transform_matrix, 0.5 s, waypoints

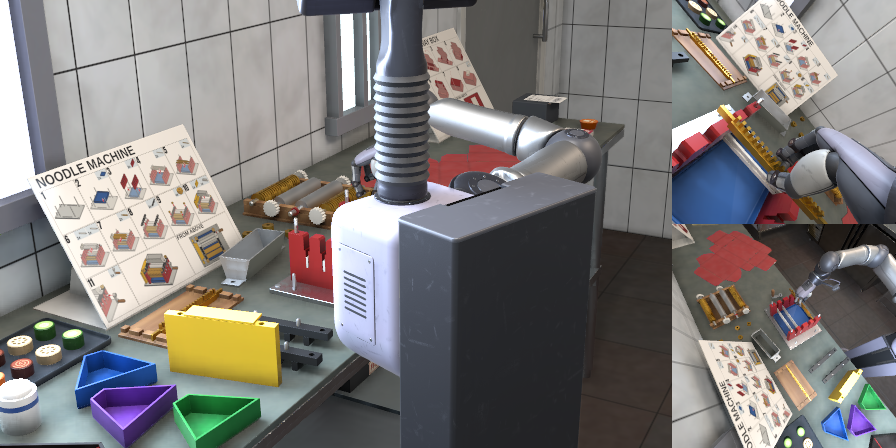R 494 -334 165, 0 1 -100, 94 33 1, 5, tips 12 30 104, 19 48 106, 5 48 105, -8 36 47. Base. Camera -725 722 714, 73 -59 -35, -63 -77 -3
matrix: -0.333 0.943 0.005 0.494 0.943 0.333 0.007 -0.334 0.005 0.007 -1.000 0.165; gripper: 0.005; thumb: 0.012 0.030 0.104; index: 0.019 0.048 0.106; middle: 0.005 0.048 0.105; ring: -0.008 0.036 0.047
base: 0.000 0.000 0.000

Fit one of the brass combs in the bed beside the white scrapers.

matrix: -0.339 0.940 0.051 0.494 0.941 0.337 0.035 -0.337 0.016 0.060 -0.998 0.110; gripper: 0.000; thumb: 0.014 0.044 0.099; index: 0.018 0.040 0.103; middle: 0.004 0.041 0.102; ring: -0.008 0.035 0.047
